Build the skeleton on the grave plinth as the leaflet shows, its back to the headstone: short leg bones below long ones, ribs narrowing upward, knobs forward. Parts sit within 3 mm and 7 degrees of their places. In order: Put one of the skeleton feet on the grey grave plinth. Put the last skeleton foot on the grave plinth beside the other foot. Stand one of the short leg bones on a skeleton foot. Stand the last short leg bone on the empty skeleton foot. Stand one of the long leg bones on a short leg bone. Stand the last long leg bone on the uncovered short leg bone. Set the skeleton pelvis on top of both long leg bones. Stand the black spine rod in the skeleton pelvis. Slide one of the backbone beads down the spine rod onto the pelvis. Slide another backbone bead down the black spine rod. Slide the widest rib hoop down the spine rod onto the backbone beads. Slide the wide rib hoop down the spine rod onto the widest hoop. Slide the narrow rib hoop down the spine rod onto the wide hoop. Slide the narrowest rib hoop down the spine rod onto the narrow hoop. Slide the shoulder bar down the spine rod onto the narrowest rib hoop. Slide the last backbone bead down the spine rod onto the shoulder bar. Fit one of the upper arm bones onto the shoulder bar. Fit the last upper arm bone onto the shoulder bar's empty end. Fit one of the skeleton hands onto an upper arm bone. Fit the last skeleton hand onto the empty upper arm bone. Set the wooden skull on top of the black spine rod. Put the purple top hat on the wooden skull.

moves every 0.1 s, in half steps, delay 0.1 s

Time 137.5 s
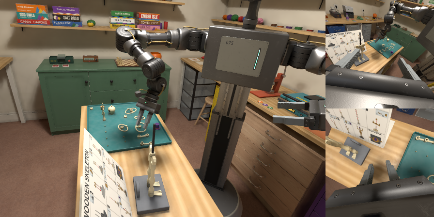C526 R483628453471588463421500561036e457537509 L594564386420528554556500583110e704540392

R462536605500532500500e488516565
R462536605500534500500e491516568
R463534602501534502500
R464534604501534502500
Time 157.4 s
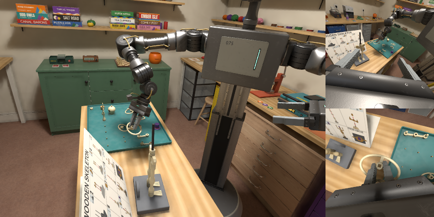C526 R472636461469588464424500565020e454549528 L594564386420528554556500583110e704540392

R504416417502488499500
R505416419500490500500
R507414418500490500500e510446439
R511414418500490500500e516436433
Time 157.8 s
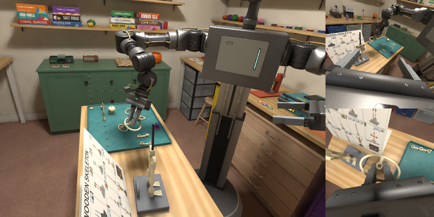C526 R473618443473588462419500559020e455540516 L594564386420528554556500583110e704540392

R515414421501492502500e523424435
R519416421e530416431
R525418423500498500500e537414435
R535418423500502500500e548414428
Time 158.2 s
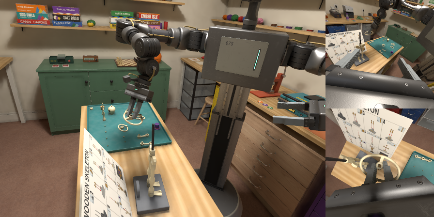C526 R476601427474588461416500554020e460525502 L594564386420528554556499583110e704540392

R548426426500508500500e563412421
R568440436500518500500e579414414
R584454449500526500500e598414410
R588474462501530502500e603434412
